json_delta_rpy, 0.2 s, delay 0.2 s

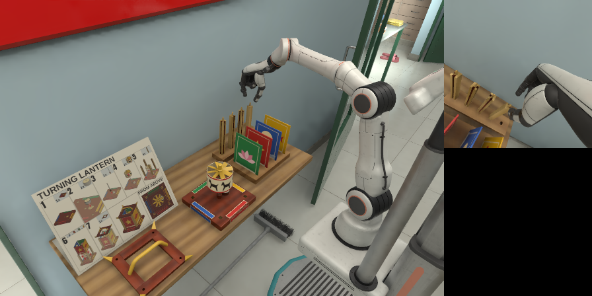R 719 -71 266, 5 1 -100, 99 10 5, 24, tips 21 35 176, 21 98 178, 9 62 105, -14 57 94, -30 56 85. Base. Camera -145 899 948, 58 -54 -61, -66 -75 3

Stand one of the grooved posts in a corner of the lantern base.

{"arm": {"position": {"x": 0.2, "y": 0.3, "z": -1.3}, "grip": 0.18}}
